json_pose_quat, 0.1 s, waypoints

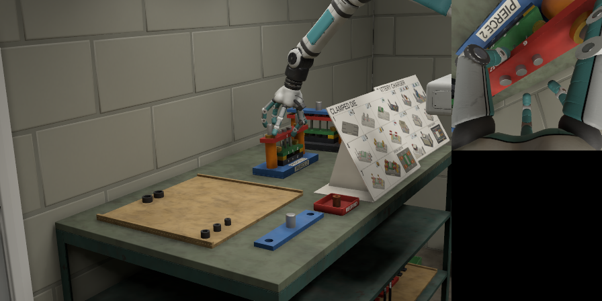R 764 -117 146, 32 1 -95, 95 3 32, 87, tips 0 -54 147, 113 -37 129, 29 40 147, -29 41 147, -113 -37 129. Base. Camera -247 1588 544, 58 -78 -23, -81 -58 -4
{"arm": {"position": [0.764, -0.117, 0.146], "rotation": [0.113, 0.686, 0.708, 0.120], "gripper": 0.087, "thumb": [0.000, -0.054, 0.147], "index": [0.113, -0.037, 0.129], "middle": [0.029, 0.040, 0.147], "ring": [-0.029, 0.041, 0.147], "little": [-0.113, -0.037, 0.129]}, "base": [0.000, 0.000, 0.000]}

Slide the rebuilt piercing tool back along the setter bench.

{"arm": {"position": [0.776, -0.117, 0.148], "rotation": [0.123, 0.685, 0.707, 0.126], "gripper": 0.075, "thumb": [0.000, -0.048, 0.146], "index": [0.113, -0.037, 0.128], "ring": [-0.029, 0.040, 0.147], "little": [-0.114, -0.036, 0.129]}, "base": [0.000, 0.000, 0.001]}
